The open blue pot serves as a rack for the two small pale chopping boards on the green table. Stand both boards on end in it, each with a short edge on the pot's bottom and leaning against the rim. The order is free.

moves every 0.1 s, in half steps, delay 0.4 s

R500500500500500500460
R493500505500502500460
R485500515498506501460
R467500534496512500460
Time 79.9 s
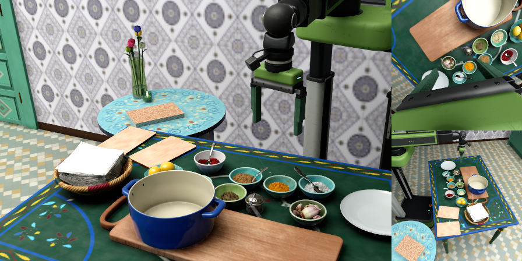C525 R541626518500600500428500569110e553559540

R448500556491518500460
R431498576488526499460
R417498591487530499460
R410498598487534501467
R407498602487534501500
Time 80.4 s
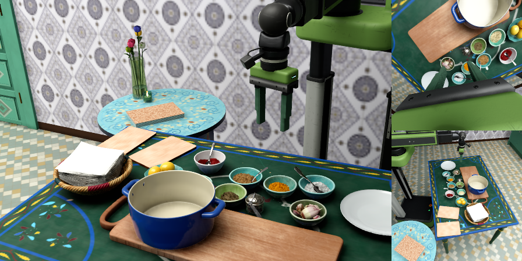C525 R537626523500600498432502573047e550559546

R407496602487536501500
R406496604487536499500
R406496604487536501500
R406494604487536501500
R405494603486536502500
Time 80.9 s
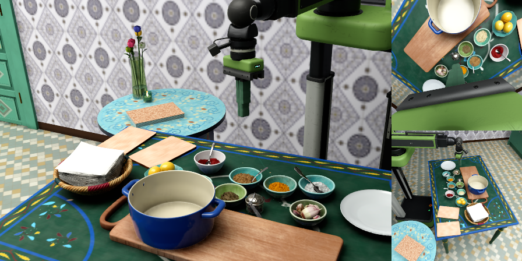C525 R521626540499599489448509585000e539559564

R405494603487534501500
R403492603487534501500
R404492605487536501500
R404492605487536501500
R404492605486536502500
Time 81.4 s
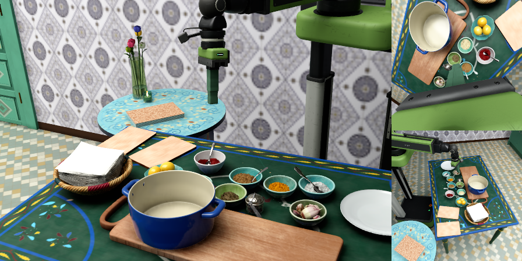C525 R501624562496598480472518594000e526559588

R405492603486536502500
R403492603487536501500
R403490603487536501500
R404490605487534499500
R404488605487534499500
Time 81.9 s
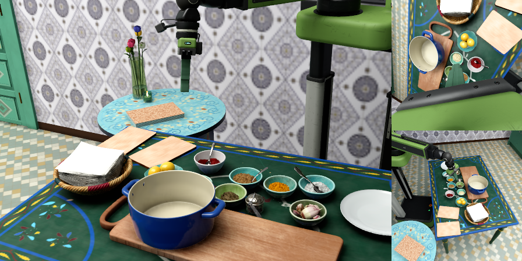C525 R482623583489595472496528596000e513559610

R404488605487536501500
R404488605487536501500
R404488605487536501500
R402488606487536501500
R402488606486536502500
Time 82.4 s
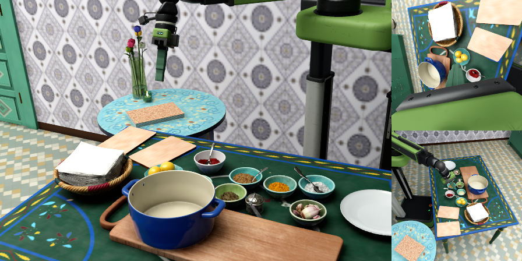C525 R462621605482592466519538591000e500559631

R402488606486536502500
R404488605487536499500
R408488604487534499500
R412488598487532501500
R427490582490526502500
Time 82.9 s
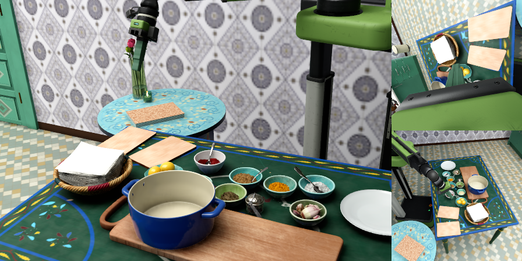C525 R442618626473588462541546579000e487559651

R448492560492520501500
R469496538
R485498520498508501500
hold
R498500501
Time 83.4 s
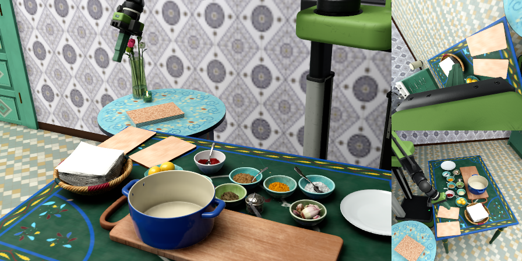C525 R425616646464585461557552563000e474559669

hold
hold
hold
R500506500
R500514500e500514500
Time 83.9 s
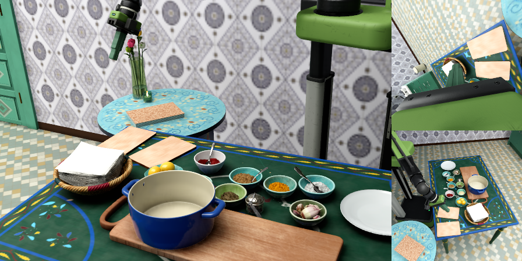C525 R422615650463585462560553560000e472559673

R500524500e500524500
R500532500e498532501
R499542498e498542501
R499552498e497550499
R500564500e494556496
R500572500e491558495
R500572500e494558496
